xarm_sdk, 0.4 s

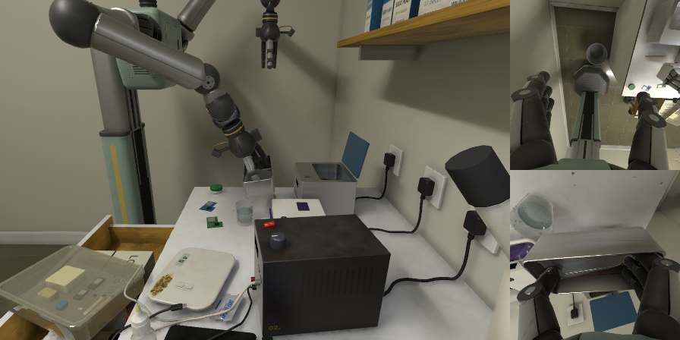R 480 -437 123, 45 18 -88, -2 98 19, 95, tips 0 -60 146, 23 52 147, 0 52 147, -23 52 147. L 517 -26 431, 0 0 -100, 0 -100 0, 126, tips 0 76 145, 23 -74 147, 0 -74 147, -23 -74 147. Camera 481 -1253 427, -2 94 -34, 100 2 0
right.set_servo_cartesian([480.4, -437.0, 123.3, 167.9, 26.2, 175.7])
right.set_gripper_position(640)
right.move_thumb(0.0, -60.2, 145.6)
right.move_index(23.0, 52.1, 146.9)
right.move_middle(0.0, 52.5, 147.1)
right.move_ring(-23.0, 52.1, 147.0)
left.set_servo_cartesian([516.6, -25.9, 430.6, -179.9, 0.1, 0.0])
left.set_gripper_position(850)
left.move_thumb(0.0, 75.8, 144.9)
left.move_index(23.0, -74.1, 146.5)
left.move_middle(0.0, -74.1, 146.5)
left.move_ring(-23.0, -74.1, 146.5)

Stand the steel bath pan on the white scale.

right.set_servo_cartesian([479.2, -442.4, 127.6, 174.1, 21.8, 176.1])
right.set_gripper_position(850)
right.move_thumb(0.0, -85.6, 135.2)
right.move_index(23.0, 66.1, 143.8)
right.move_middle(0.0, 69.4, 143.0)
right.move_ring(-23.0, 68.4, 143.1)
left.set_servo_cartesian([516.4, -25.7, 430.7, -179.9, 0.1, 0.0])
